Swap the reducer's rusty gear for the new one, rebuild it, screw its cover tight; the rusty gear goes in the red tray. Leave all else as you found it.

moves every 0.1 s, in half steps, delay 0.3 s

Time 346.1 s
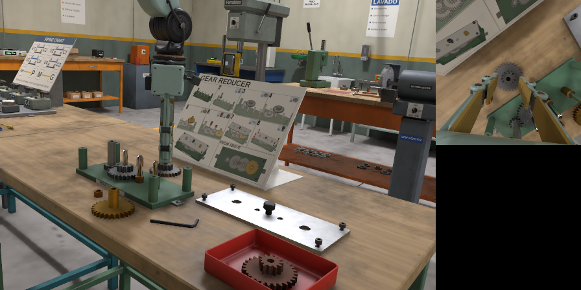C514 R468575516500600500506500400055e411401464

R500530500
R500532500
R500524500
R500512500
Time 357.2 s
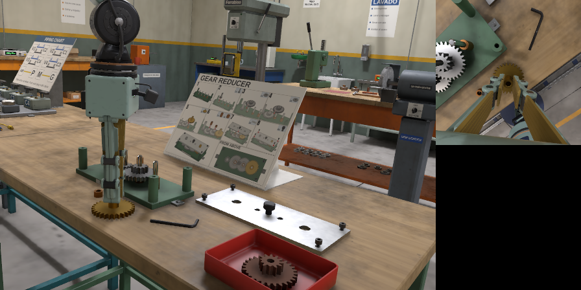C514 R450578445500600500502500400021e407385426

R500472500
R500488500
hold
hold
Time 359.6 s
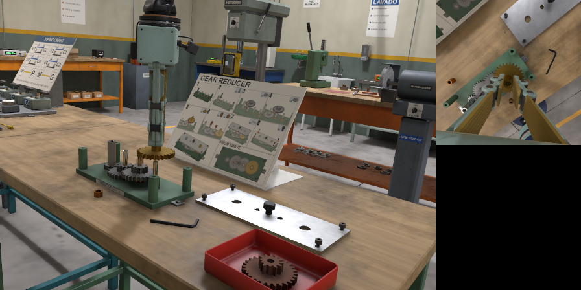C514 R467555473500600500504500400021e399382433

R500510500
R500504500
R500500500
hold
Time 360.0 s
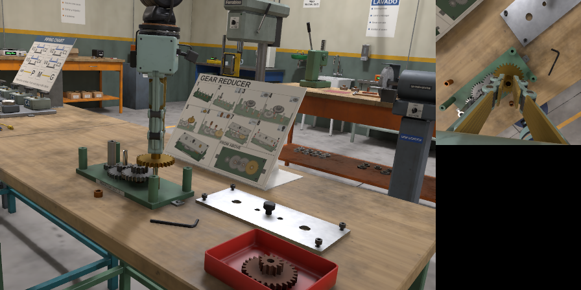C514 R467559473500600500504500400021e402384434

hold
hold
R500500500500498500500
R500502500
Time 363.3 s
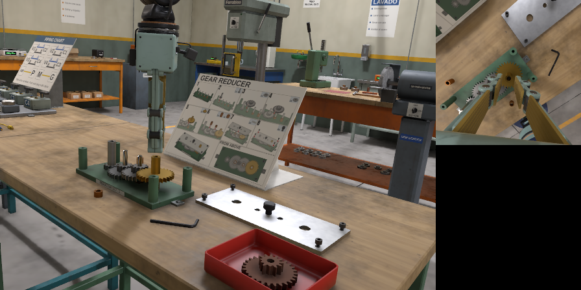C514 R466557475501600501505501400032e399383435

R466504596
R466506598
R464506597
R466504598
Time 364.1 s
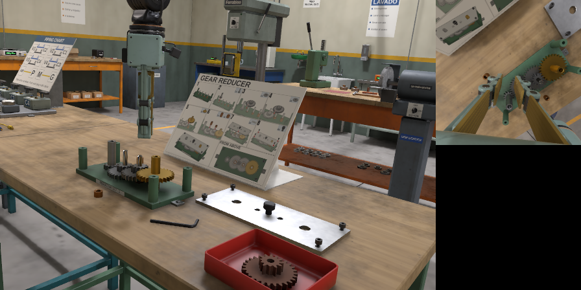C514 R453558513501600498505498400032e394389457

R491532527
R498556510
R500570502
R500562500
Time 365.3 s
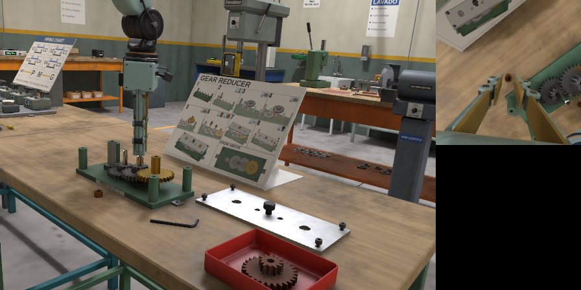C514 R448575527500600500505500400032e399398471

R500516500
R500526500
R500532500
R500528500
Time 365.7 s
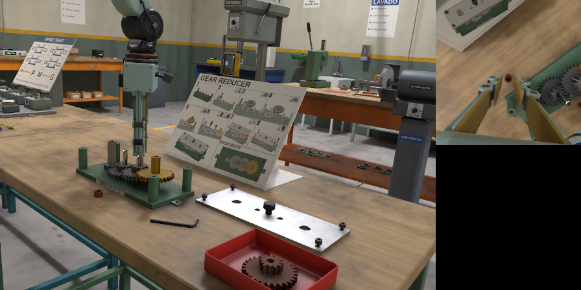C514 R448577527500600500505500400032e400399471

R500518500
R500508500
hold
hold
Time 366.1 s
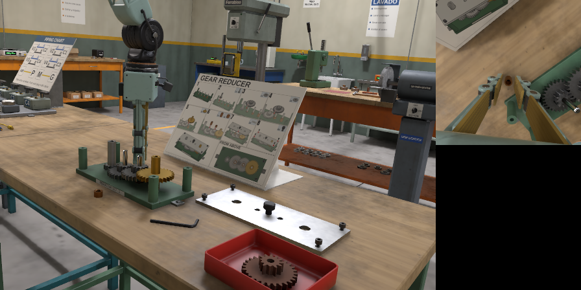C514 R448582527500600500505500400032e403402474

R500498500500500500468
R500500500
hold
hold
hold
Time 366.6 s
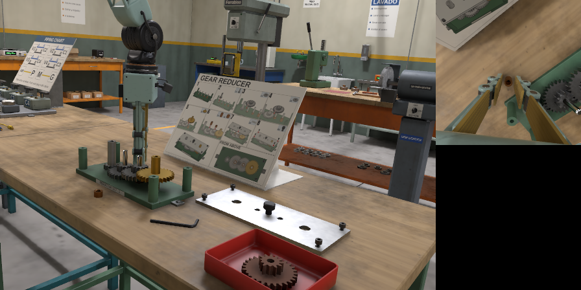C514 R448583527500600500505500400027e403402474

hold
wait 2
R500484500
R500466500
R500456500
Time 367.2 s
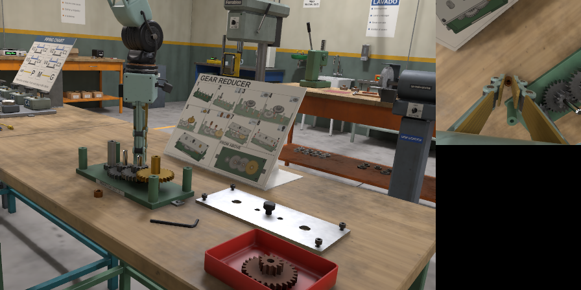C514 R448583527500600500505500400018e403402474

R500462500
R500478500
hold
hold
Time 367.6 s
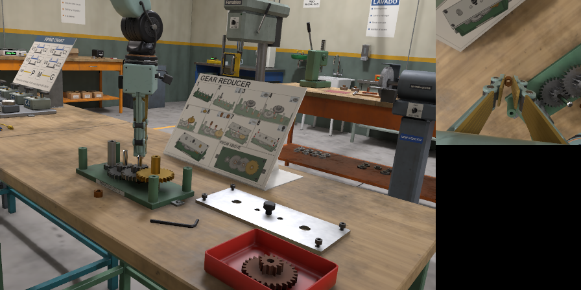C514 R448575527500600500505500400018e399398470

hold
R500486500
R500468500
R498440500
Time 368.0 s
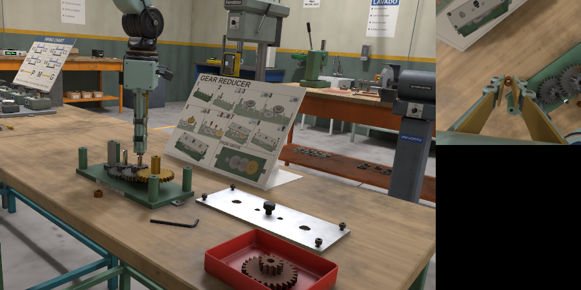C514 R448574527500600500505500400018e399398470

R498424498
R499426496
R500444490
R498470473
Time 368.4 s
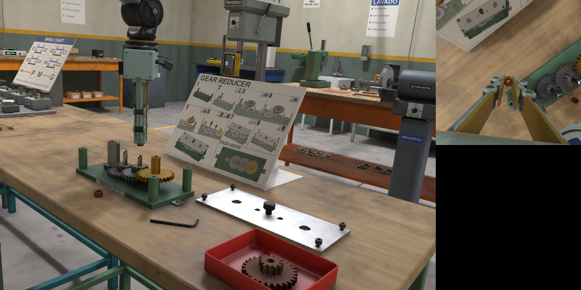C514 R448562527501600501505501400018e394392464

R498490453
R495504430
R492508412
R490508403
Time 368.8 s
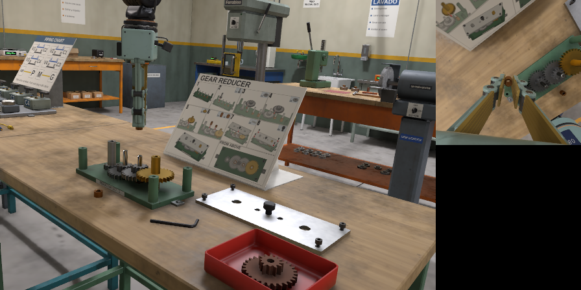C514 R447554521500600501505501400018e390387457

R491508407
R492506426
R495504444
R497506469
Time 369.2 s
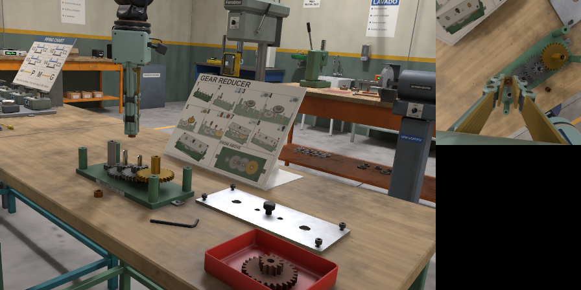C514 R446556501500600502505502400018e389382446

R498510486
R501518496
R500522500
R500520502
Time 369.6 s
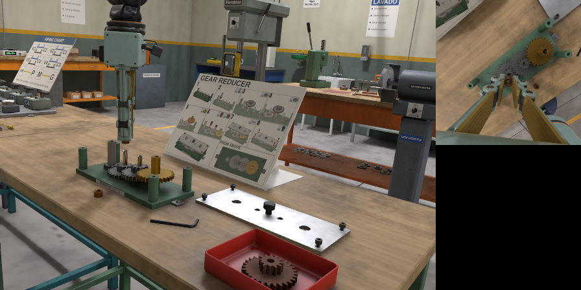C514 R445558493500600501505501400018e389381443

R500516500
R500514500
R500510500
hold
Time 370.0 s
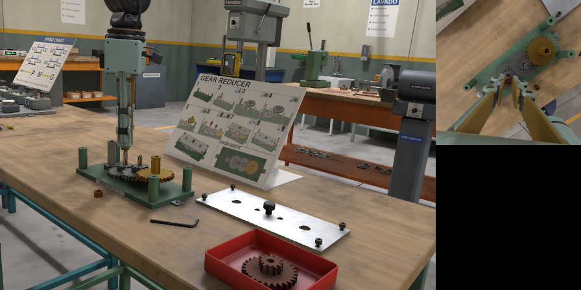C514 R445562493500600500505500400018e392383446

hold
hold
hold
R500508500
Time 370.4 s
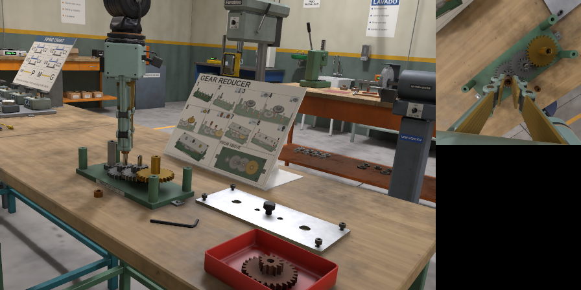C514 R445564493500600500505500400018e392384446

R500514500
R500522500
R500526500
R500528500
R500522500
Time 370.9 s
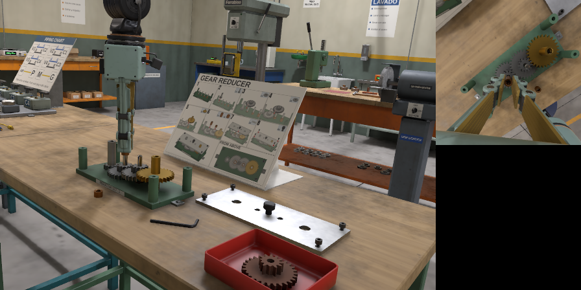C514 R445566493500600500505500400018e394385448

R500514500
R500510500
hold
R500502500
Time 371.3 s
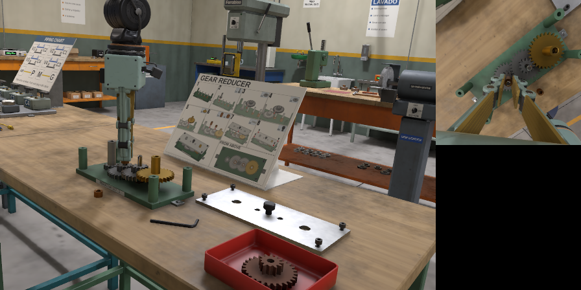C514 R445571493500600500505500400018e397387451

hold
hold
R500502500500500500515
hold
hold
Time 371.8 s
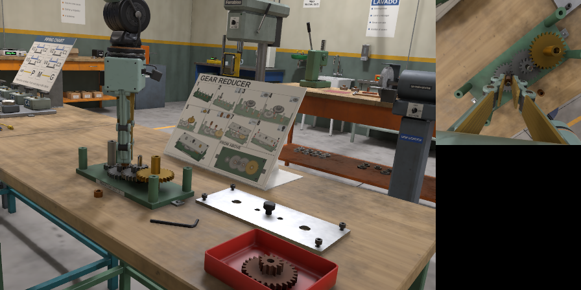C514 R445572493500600500505500400018e397388451

hold
hold
hold
R500486500
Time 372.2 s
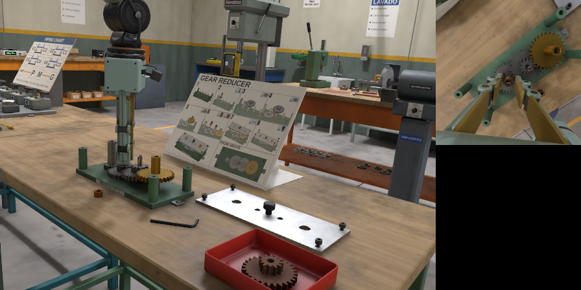C514 R445572493500600500505500400034e397388451

R500468500
R500444500
R500432498
R496444489
R493466479
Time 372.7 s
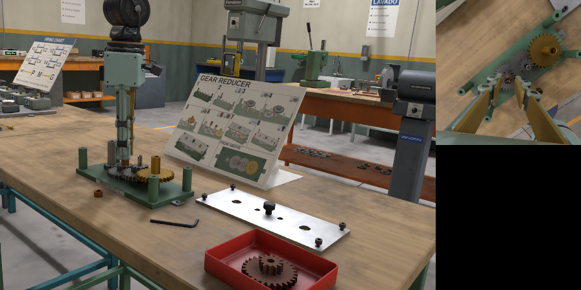C514 R445565493500600500505500400034e393384447

R487490457
R479502434
R475506417
R472506410
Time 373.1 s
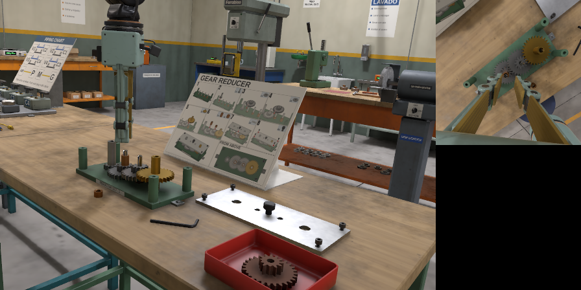C514 R443557488500600500505500400034e387380440

R475508419
R482510438
R488526462
R493546481
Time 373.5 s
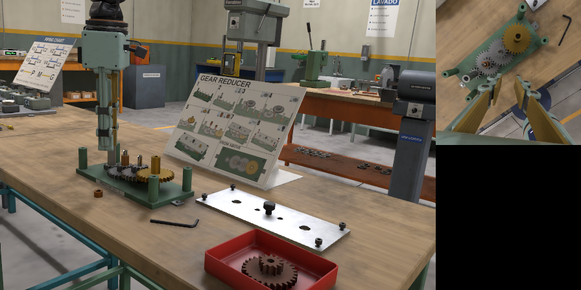C514 R438558469500600502505502400034e384376430

R499570494
R500580500
R500566502
R500542500
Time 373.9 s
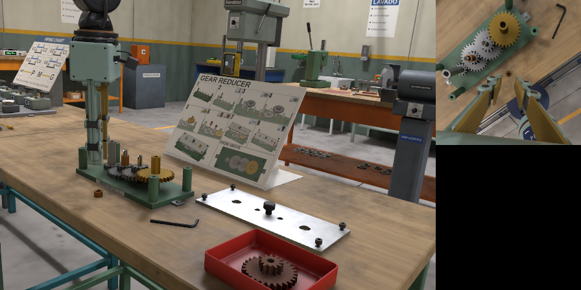C514 R436568464500600501505501400034e391379433

R500518498
hold
hold
hold
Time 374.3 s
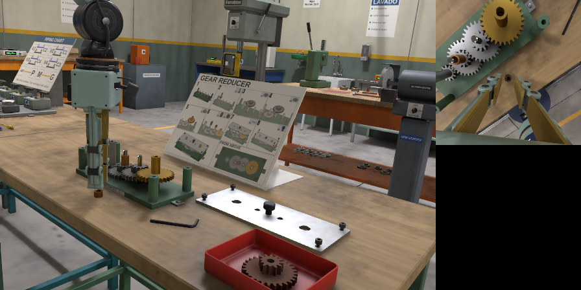C514 R436579464500600500505500400034e400385439

R500500502
R500502502
R500514502
R500526500
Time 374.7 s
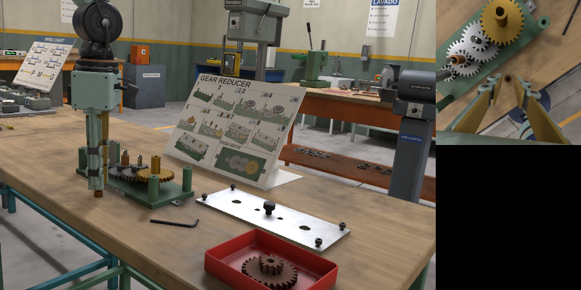C514 R436579464500600500505500400034e400384439

R500528500
R500522500
R498512500
hold
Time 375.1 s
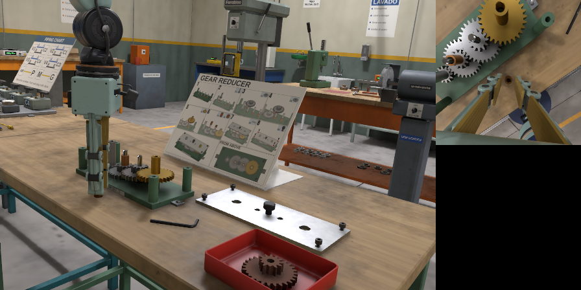C514 R436583464500600500505500400034e403387442

hold
R500500500500500500466
hold
hold
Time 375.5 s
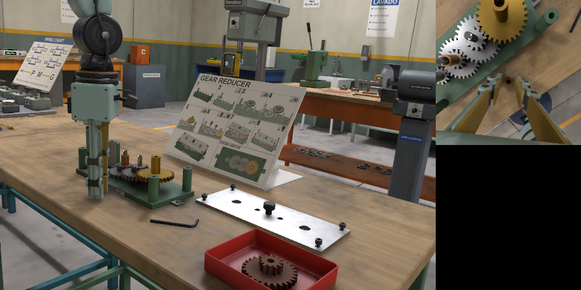C514 R436585464500600500505500400034e405388443

hold
hold
hold
hold
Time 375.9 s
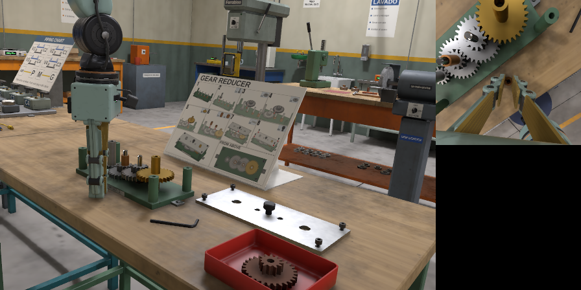C514 R436585464500600500505500400019e405388443

hold
R500482500
R500466500
R500458498
R502464500
R500478500
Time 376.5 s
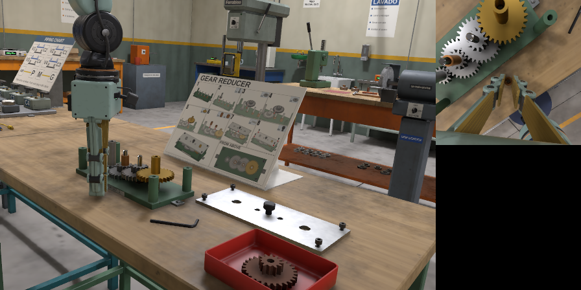C514 R436581464500600500505500400018e402386441

hold
hold
R500500500
R500496500
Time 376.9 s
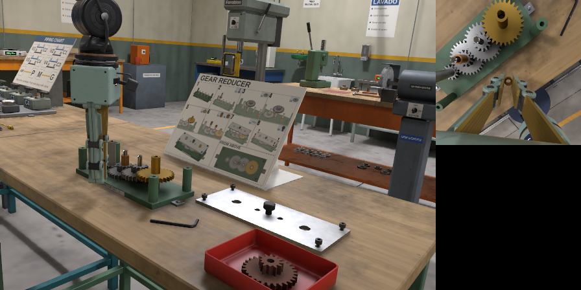C514 R436576464500600500505500400018e397383438

R500484500
R500468500
R500440500
R500420500
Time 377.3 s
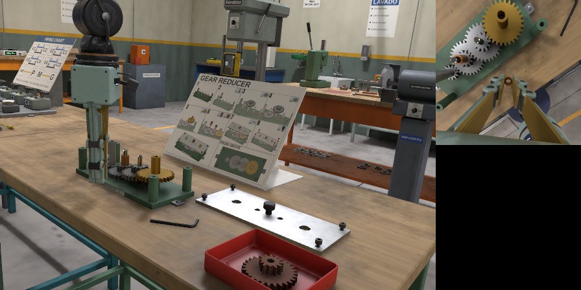C514 R436575464500600500505500400018e396382437

R502424502
R511448510
R526476525
R542498539
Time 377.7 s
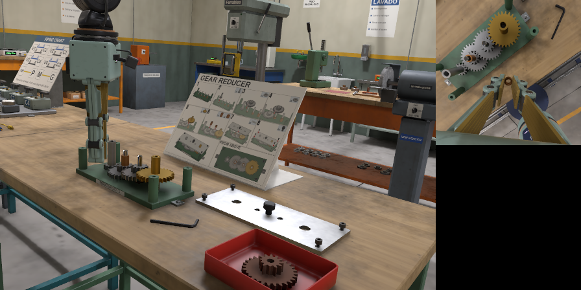C514 R436560464501600501505501400018e384375428

R558510554
R567512562
R563510559
R551510547
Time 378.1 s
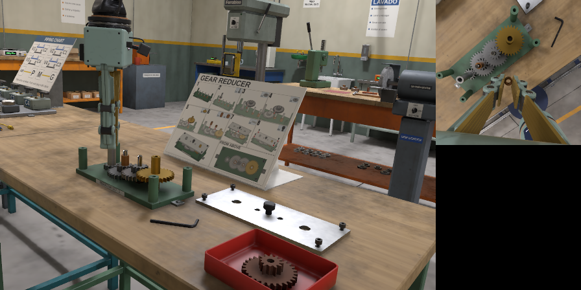C514 R444557472499600499505499400018e388378432

R530508527
R514508514
R503514505
R500522502
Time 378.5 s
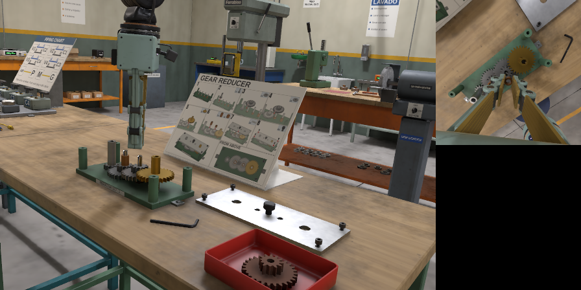C514 R455559482499600499505499400018e396383439

R500524500
R500520500
R500512500
R500508500
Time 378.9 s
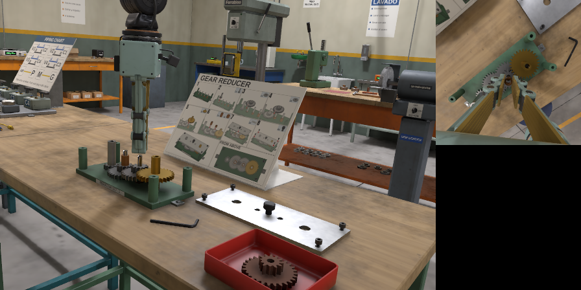C514 R456563483500600500505500400018e398384441

R500506500
hold
hold
hold
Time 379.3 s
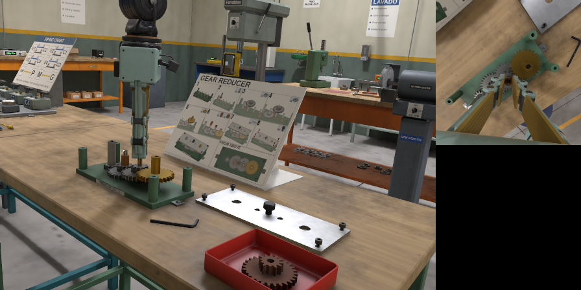C514 R456565483500600500505500400018e400385442

R500502500
R500504500
R500510500
R500514500
R500516500
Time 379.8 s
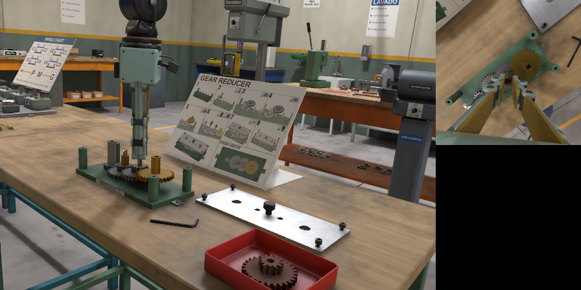C514 R456566483500600500505500400018e400386442

R500516500
R500514500
R500510500
hold
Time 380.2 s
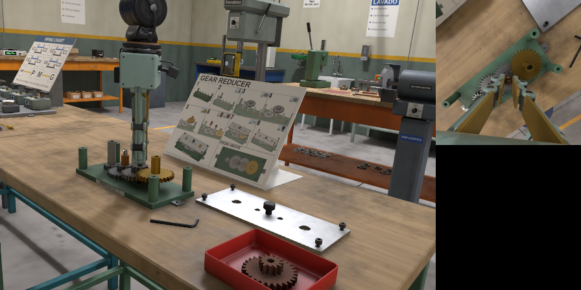C514 R456569483500600500505500400018e402387444

hold
R500502500500500500515
hold
hold
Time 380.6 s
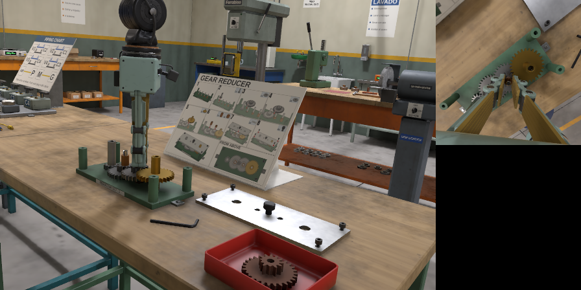C514 R456570483500600500505500400018e403388444

hold
hold
hold
hold
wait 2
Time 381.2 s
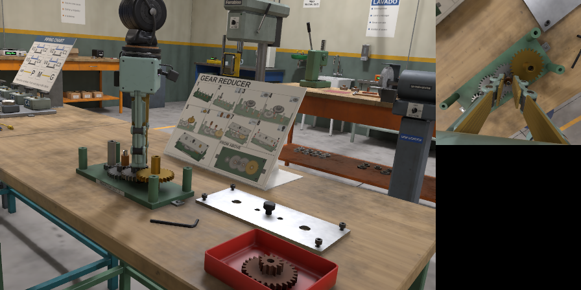C514 R456571483500600500505500400034e403388444

hold
R500484500
R500466500500500500506
R498444500
R502436498
R511448494500496500500
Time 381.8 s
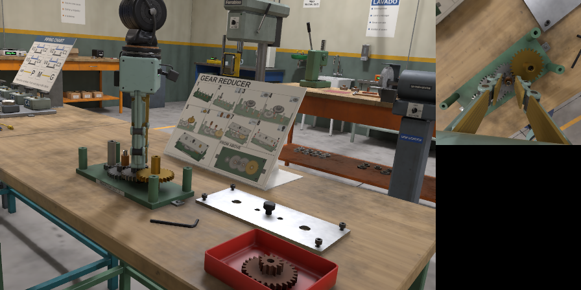C514 R456568483500600500505500400034e401386443

R528474488500492502500
R552494480498486502500
R572500469498480500500
R585504463500476500500
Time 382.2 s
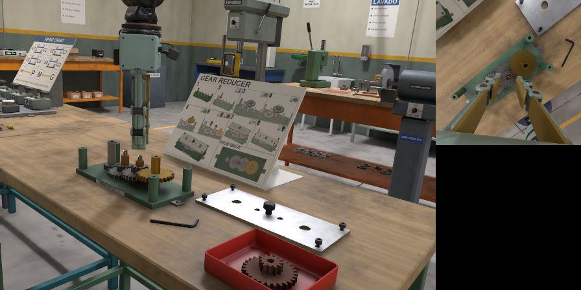C514 R457557482501600501507501400040e396382437

R594504459500472500500
R601504456498470498500
R601504456499470496500
R601504456499472496500
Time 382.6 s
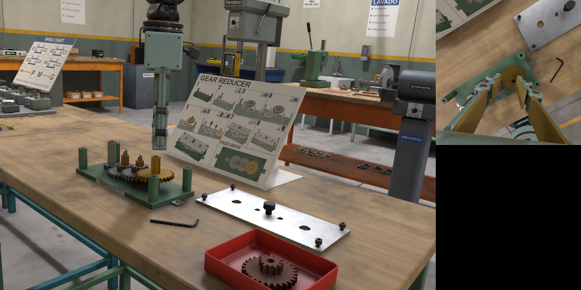C514 R474557475499600501523501403040e406386434

R600504458499472496500
R598504458499472496500
R598504458499470496500
R601504456499470496500
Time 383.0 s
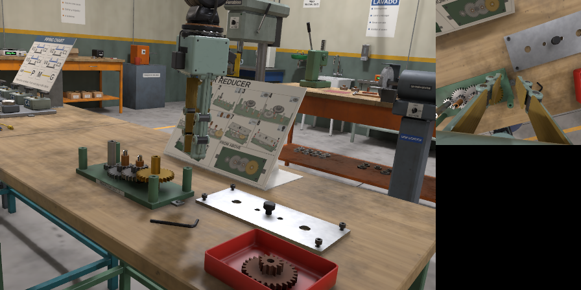C514 R495557466498600501544502410040e419393430

R598506458499472496500
R589506462499474496500
R579506466499478496500
R559510475499484494500
